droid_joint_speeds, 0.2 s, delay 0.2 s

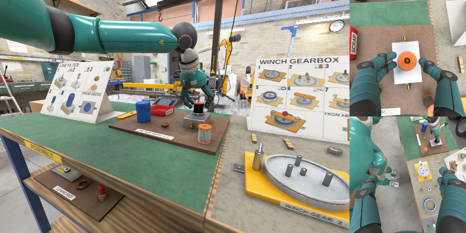R joints 100 55 -18 91 -55 110 -106, 366 -109 466, -10 62 -78, 99 17 1, 126, tips 0 -75 146, 12 74 147, -12 74 147. L joints 66 75 -51 100 -119 71 -33, 590 367 96, 52 12 -85, 22 -98 0, 47, tips 0 32 146, 12 -31 147, -12 -32 147. Torso joints 470. Base. Head 46 17. Camera 173 67 205, 66 69 -30, 72 -70 0

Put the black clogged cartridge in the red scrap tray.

[0.00, 0.00, 0.00, 0.00, 0.00, 0.00, 0.00, 0.00, 0.000, 0.000, 0.000, 0.000, 0.000, 0.000, 0.000, 0.000, 0.000, 0.00, 0.00, 0.00, 0.00, 0.00, 0.00, 0.00, 0.83, 0.000, -0.040, 0.000, 0.000, 0.041, 0.000, 0.000, 0.041, 0.000, 0.000, 0.000, 0.000, 0.00, 0.00, 0.00]
